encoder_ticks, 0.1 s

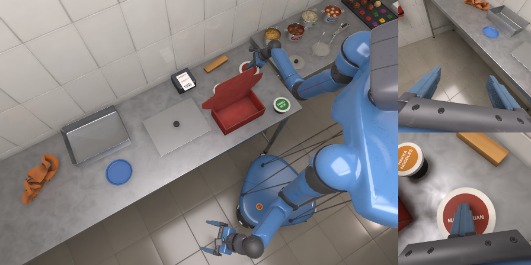R joints 50 13 79 29 -82 107, 469 -507 73, 48 18 -86, 37 -93 2, 0. L joints 67 -4 130 42 -94 135, 361 504 280, 76 8 -64, 11 -99 1, 94. Torso joints 829. Base. Camera 348 552 1496, 16 -35 -92, -93 -36 -2
2612,2201,2941,2378,1119,3265,0,2808,2001,3525,2525,979,3585,94,829,0,0,2048

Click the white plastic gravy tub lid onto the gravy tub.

2609,2211,2889,2375,1147,3253,0,2808,2002,3525,2525,979,3584,94,828,0,0,2048
